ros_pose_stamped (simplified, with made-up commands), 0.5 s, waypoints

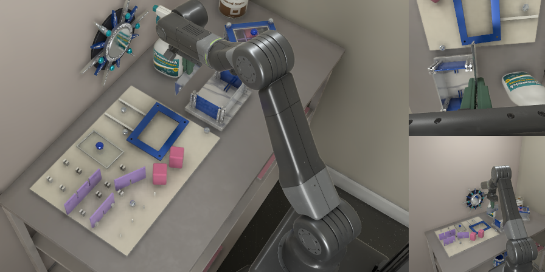R 641 -256 202, 0 -4 -100, 100 3 0, 2. Base. Camera 78 642 1445, 26 -49 -83, -82 -57 8
pose: {position: {x: 0.6415, y: -0.2563, z: 0.2025}, orientation: {x: 0.696, y: 0.718, z: -0.015, w: 0.016}}
gripper: {position: 0.0022}
base: {forward: 0.0000, left: 0.0000, turn_left: 0.000}

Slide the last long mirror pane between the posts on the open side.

pose: {position: {x: 0.6196, y: -0.3412, z: 0.1732}, orientation: {x: 0.695, y: 0.718, z: -0.020, w: 0.021}}
gripper: {position: 0.0002}
